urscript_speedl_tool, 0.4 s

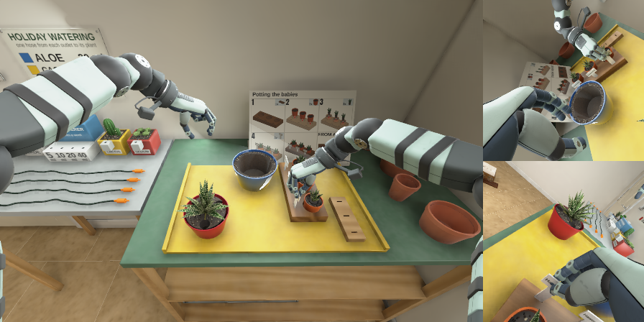R 168 449 383, -7 98 -18, -100 -6 7, 0, tips 12 36 104, 20 44 105, 5 45 105, -8 36 47. L -112 287 459, 8 99 7, -94 10 -33, 36, tips 13 -15 104, 20 -64 105, 5 -64 105, -8 -34 55. Base. Camera 550, 0 65 76, 100 0 0

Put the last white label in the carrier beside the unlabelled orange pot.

speedl(in_tool([-0.004, -0.002, 0.025, 0.00, 0.00, 0.00]), a=5) # right
rq_move(255) # right
set_thumb([0.000, 0.000, 0.000]) # right
set_index([0.000, 0.000, 0.000]) # right
set_middle([0.000, 0.000, 0.000]) # right
set_ring([0.000, 0.000, 0.000]) # right
speedl(in_tool([0.000, 0.000, 0.000, 0.00, 0.00, 0.00]), a=5) # left
rq_move(141) # left
set_thumb([0.000, 0.000, 0.000]) # left
set_index([0.000, 0.000, 0.000]) # left
set_middle([0.000, 0.000, 0.000]) # left
set_ring([0.000, 0.000, 0.000]) # left
set_base([0.000, 0.000, 0.000])
